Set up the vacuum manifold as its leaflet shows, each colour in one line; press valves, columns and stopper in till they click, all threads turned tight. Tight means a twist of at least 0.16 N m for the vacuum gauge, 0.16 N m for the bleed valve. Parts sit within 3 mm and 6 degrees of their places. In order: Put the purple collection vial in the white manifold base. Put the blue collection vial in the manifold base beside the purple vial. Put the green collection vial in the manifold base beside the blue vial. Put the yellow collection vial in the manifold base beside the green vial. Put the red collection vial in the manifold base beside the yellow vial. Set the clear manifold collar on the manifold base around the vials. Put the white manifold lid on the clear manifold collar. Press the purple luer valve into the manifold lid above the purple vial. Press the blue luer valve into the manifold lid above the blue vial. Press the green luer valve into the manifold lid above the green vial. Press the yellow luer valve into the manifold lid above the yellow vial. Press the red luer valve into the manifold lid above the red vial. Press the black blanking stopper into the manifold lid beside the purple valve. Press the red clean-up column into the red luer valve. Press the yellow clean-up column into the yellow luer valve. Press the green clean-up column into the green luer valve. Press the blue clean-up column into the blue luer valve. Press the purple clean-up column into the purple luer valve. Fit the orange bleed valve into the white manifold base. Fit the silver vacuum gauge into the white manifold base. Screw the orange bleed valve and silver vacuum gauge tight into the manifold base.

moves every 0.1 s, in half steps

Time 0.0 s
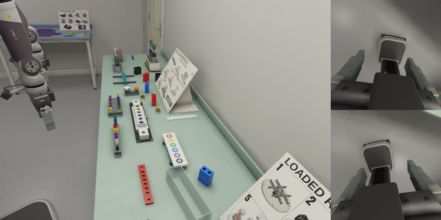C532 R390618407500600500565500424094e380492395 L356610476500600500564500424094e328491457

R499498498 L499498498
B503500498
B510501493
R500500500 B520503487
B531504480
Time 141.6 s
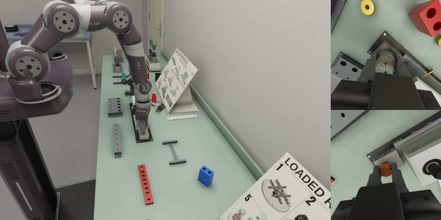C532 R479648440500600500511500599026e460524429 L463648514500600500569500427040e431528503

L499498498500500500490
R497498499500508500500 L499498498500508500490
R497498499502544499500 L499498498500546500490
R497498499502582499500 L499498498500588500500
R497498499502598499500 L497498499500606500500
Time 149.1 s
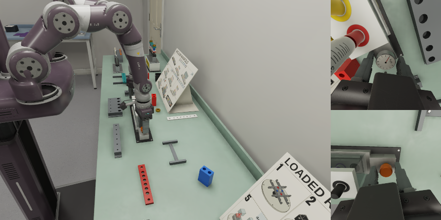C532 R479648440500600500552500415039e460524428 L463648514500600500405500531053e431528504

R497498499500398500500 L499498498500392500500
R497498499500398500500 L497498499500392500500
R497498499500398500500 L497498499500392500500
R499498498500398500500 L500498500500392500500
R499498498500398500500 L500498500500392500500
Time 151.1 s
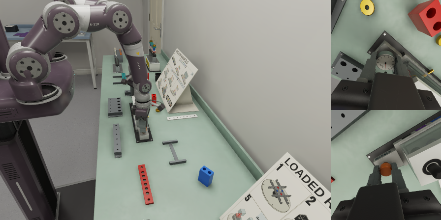C532 R479648440500600500512500599026e460524428 L463648514500600500568500427040e432528504

R499500498500542500500 L497498499500546500490
R499500498502580499500 L499498498500586500500
R499498498502600499500 L497498499500604500500
R499498498502602499500 L497498499500608500500
R500498500502602499500 L497498499500608500500
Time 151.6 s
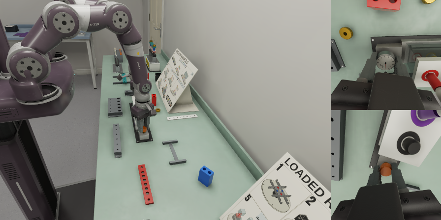C532 R479648440500600499579500562026e460524428 L463648514500600500491500400040e432528503

R500498500502602499500 L497498499500608500500
R500498500502602499500 L497498499500608500500
R500498500502602499500 L497498499500608500500
R500498500502604499500 L497498499500610500500
R500498500502602499500 L498498501500608500500
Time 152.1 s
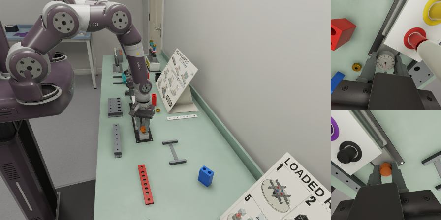C532 R479648440499600499595501470026e460524428 L463648514500600500410500456040e432528503

R500498500501602497500 L498498501498608501500
R500498500501602497500 L498498501498610501500
R500498500502602499500 L498496501500608500500
R500498500500600500500 L500496500500608500500
R500498500499602498500 L500496500500608500500
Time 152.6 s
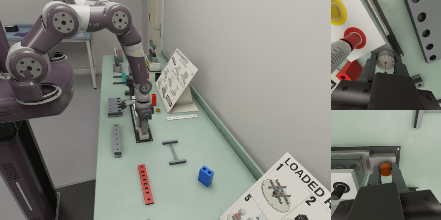C532 R479648440499600500530500405026e460525428 L462648514500600500416500554040e432528504

R500498500501596497514 L500496500500602500513
R500498500499558498500 L500496500500562500500
R499498498500520500500 L497498499500522500500
hold
R497498499500492500500 L497498499500492500500
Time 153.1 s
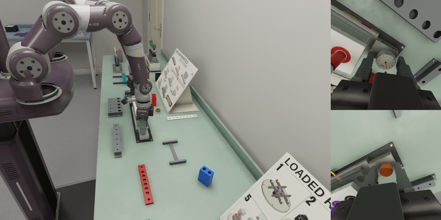C532 R479648440499600500495500400040e460524428 L463648514500600500442500581053e432528504

R497498499499458498500 L497498499500454500500
R499498498499420498500 L499498498500414500500
R499498498500400500500 L499498498500394500500
R497500499500398500500 L497498499500392500500
R497500499500396500500 L498500501500390500500
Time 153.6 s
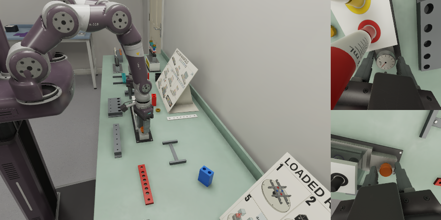C532 R479648440500600500567500426040e460524428 L463648514500600500401500511053e432528504

R497498499500398500500 L500498500500392500500
R499498498500398500500 L499498498500392500500
R499498498499398498500 L497498499500392500500
R499498498499398498500 L497498499500392500500
R498498501500398500500 L497498499500392500500
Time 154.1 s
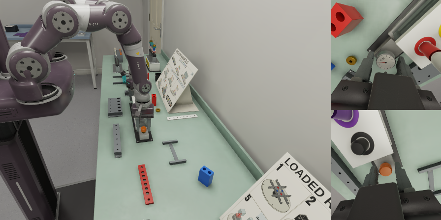C532 R479648440500600500599500513040e460524428 L463648514501600500439500421053e432528504

R498498501498398501500 L499498498500392500500
R499498498499398498500 L499498498500392500500
R499498498500398500500 L497498499498392501500
R497498499500400500500 L497498499498392501500
R497500499500400500500 L498498501500392500500
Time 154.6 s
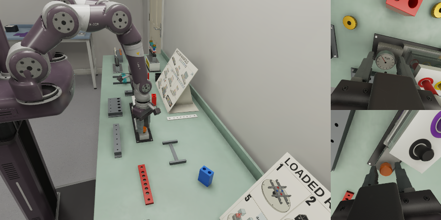C532 R479648440500600500546500589040e460524428 L463648514500600500536500407053e432528504

R497498499500406500500 L500498500500400500500
R500498500500442500500 L499498498500438500500
R500498500500478500500 L497498499500476500500
hold
R497498499501500497460 L499498498500500500460
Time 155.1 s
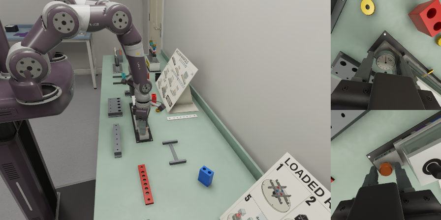C532 R479648440500600500511500599039e460524428 L463648514500600500569500428052e433527504

L499498498500502500460
R499498498500500500500 L499498498500502500460
hold
R499498498500508500500 L499498498500508500500
R499498498500544500500 L499498498500546500500
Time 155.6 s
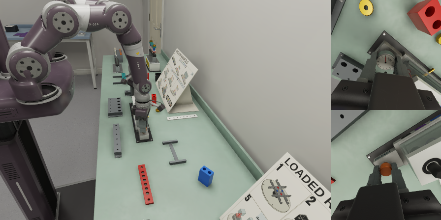C532 R479648440500600500517500598026e460524428 L463648514500600500564500423040e433528504

R497498499500582500500 L499498498500586500500
R497498499500600500500 L499498498500604500500
R497498499500602500500 L499498498500608500500
R500498500500602500500 L499498498500608500500
R500498500502602499500 L499498498499608498500
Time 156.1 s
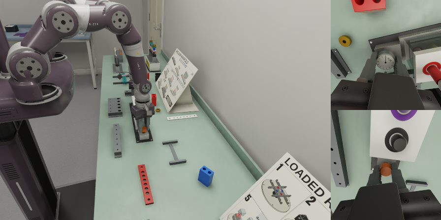C532 R479648440500600499589500545026e460524428 L463648514500600500471500404040e433528504

R500498500502602499500 L499498498499610498500
R500498500502602499500 L499498498500610500500
R500498500502602499500 L499498498500608500500
R500498500502604499500 L499498498499608498500
R500498500502604499500 L499498498499610498500
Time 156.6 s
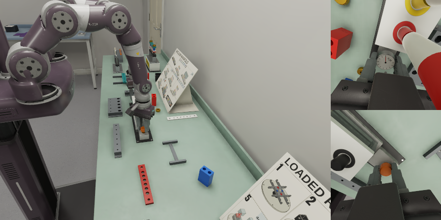C532 R479648440500600499588500452026e460525428 L463648514500600500403500475040e433528504

R500498500502602499500 L499498498500610500500
R500498500502602499500 L499498498500608500500
R500498500502602499500 L499498498500608500500
R500498500502602499500 L499498498500608500500
R500498500501594497500 L499498498498600501500
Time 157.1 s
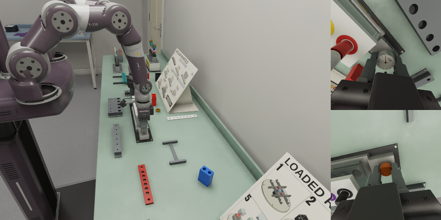C532 R479648440499600500512500401026e460525428 L463648514500600500428500569040e433528504

R500498500501558497500 L499498498498562501500
R502498499502522499500 L499498498500524500500
hold
hold
R502498499500498500514 L499498498500498500513
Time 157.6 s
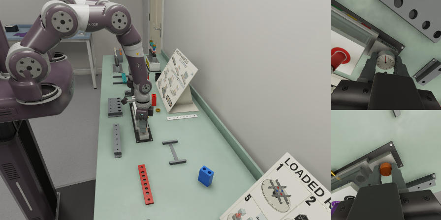C532 R479648440499600500494500400026e460525428 L463648514500600500443500582040e433528504

hold
R499498498
L497498499
R495498498502494499500 L497496499500494500500
R497498499499458498500 L497498499500456500500
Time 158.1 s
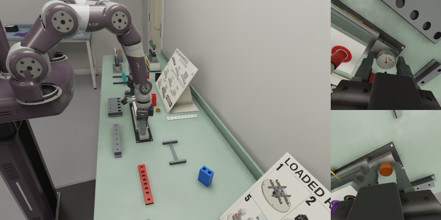C532 R479648440499600500500500400040e460525428 L463648514500600500437500578053e433528504

R499498498499418498500 L498498501500414500500
R497498499500400500500 L498498501500394500500
R497498499500398500500 L499498498500390500500
R500498500500398500500 L499498498500392500500
R499498498500398500500 L497498499500392500500
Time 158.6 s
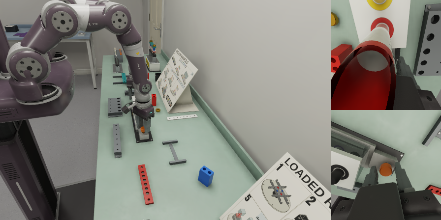C532 R479648440500600500580500440040e460524428 L463648514500600500400500491053e433527504

R497498499500398500500 L497498499500390500500
R497498499499398498500 L499498498500392500500
R499498498499396498500 L500498500500392500500
R499500498498396501500 L498498501500390500500
R498500501498398501500 L497498499501392502500
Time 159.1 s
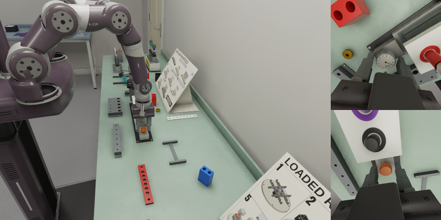C532 R479648440500600499595501532040e460525428 L463648514500600500457500410053e433527504

R498498501500398500500 L499498498501392502500
R497498499502398499500 L499498498500392500500
R499498498500398500500 L497498499500390500500
R499498498499400498500 L497498499500390500500
R498498501499406498500 L498498501500398500500
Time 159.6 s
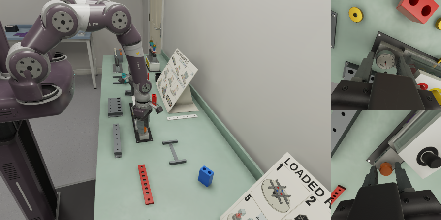C532 R479648440500600500529500596040e460524428 L463648514500600500554500416053e433527504

R497498499500440500500 L500498500500438500500
L499500498500478500500
hold
R500498500500500500460 L497498499500502500460
L497498499500502500460
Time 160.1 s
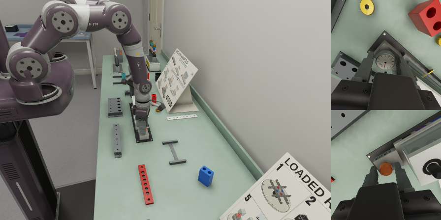C532 R479648440500600500511500599040e460524428 L463648514500600500568500427041e433527504

L497498499500500500460
L499498498500500500490
L499498498500500500490
L499498498500500500490
R497500499500508500500 L499498498500508500500
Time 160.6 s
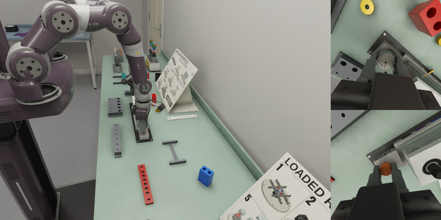C532 R479648440500600500512500599026e460524428 L463648514500600500568500427040e433527504

R497500499502544499500 L499498498500546500500
R497500499502582499500 L499498498499586498500
R497500499500598500500 L499498498499604498500
R497498499500600500500 L499498498499608498500
R498498501502602499500 L499498498499608498500
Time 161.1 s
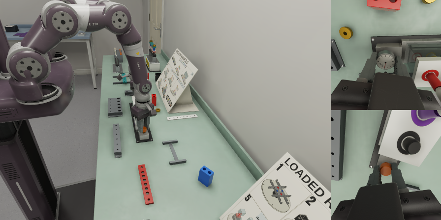C532 R479648440500600500579500562026e460524428 L463648514500600500491500400040e433527504

R498498501502604499500 L499498498499610498500
R498498501500602500500 L499498498499608498500
R500498500502602499500 L499498498499608498500
R500498500502600499500 L499498498499608498500
R500498500500602500500 L499498498500608500500
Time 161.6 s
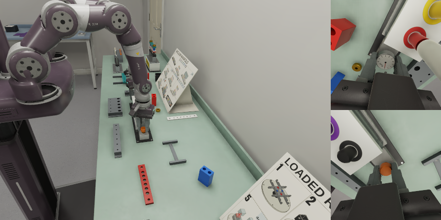C532 R479648440499600499596500471026e460525428 L463648514500600500410500456040e433527504

R500498500502602499500 L499498498500608500500
R500498500502604499500 L499498498498610501500
R500498500500602500500 L499498498498608501500
R500498500500602500500 L499496498500608500500
R500498500502602499500 L499496498500608500500
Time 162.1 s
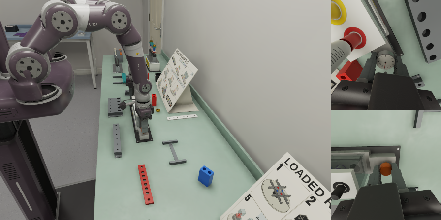C532 R479648440499600500530500405026e460525428 L463648514500600500416500554040e433528504

R502498499501594497514 L499496498500602500512
R502498499500560500500 L499496498500564500500
L497498499
L497500499500502500500
R497498499499492498500 L497498499500492500500
